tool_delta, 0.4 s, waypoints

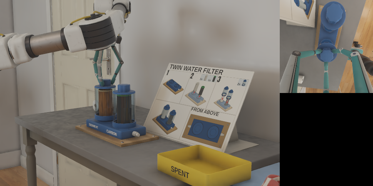R -139 247 1721, 0 100 0, -96 0 -27, 40, tips 0 -25 198, 23 16 199, -24 12 199. Camera 444, 0 17 99, 100 1 0

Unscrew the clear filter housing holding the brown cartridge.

R500501500500500387485t500533487i462472482m540478482
